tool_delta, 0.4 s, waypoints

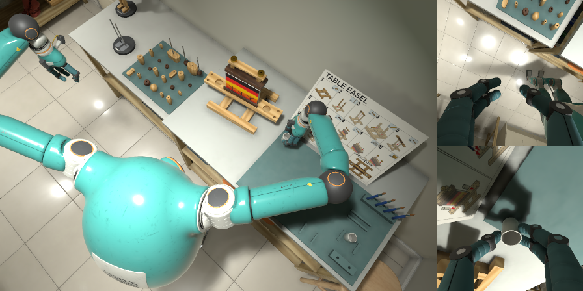R 274 1049 442, -21 98 0, -4 -1 -100, 25, tips 0 -21 145, 12 21 146, -12 21 146. L -562 800 579, 0 100 0, 95 0 -33, 30, tips 0 25 146, 12 -23 147, -12 -23 147. Base. Camera 1102, -2 93 36, 100 2 0

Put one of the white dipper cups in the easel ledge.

R477487439502502496485t500508498i500495498m500495498 L500500500500500500499t500501500i500500500m500500500
